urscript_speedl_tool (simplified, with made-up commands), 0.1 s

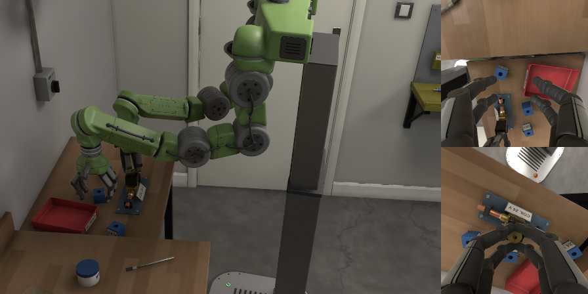R -266 1052 1517, 0 100 0, 40 0 -91, 0, tips 19 -5 145, 18 6 145, -18 6 145, -18 -4 146. L -340 995 1298, 0 100 1, -99 0 13, 60, tips 18 38 147, 18 -38 147, -18 -38 147, -18 38 147. Base. Camera 1164, 2 53 85, 100 -4 0

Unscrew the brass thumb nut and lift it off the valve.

right: speedl(in_tool([-0.001, -0.009, 0.007, 0.00, -0.01, -2.13]), a=5)
right: rq_move(255)
right: set_thumb([0.000, 0.000, 0.000])
right: set_index([0.000, 0.000, 0.000])
right: set_middle([0.000, 0.000, 0.000])
right: set_ring([0.000, 0.000, 0.000])
left: speedl(in_tool([0.000, 0.000, 0.000, 0.00, 0.00, 0.00]), a=5)
left: rq_move(133)
left: set_thumb([0.000, 0.000, 0.000])
left: set_index([0.000, 0.000, 0.000])
left: set_middle([0.000, 0.000, 0.000])
left: set_ring([0.000, 0.000, 0.000])
set_base([0.000, 0.000, 0.00])
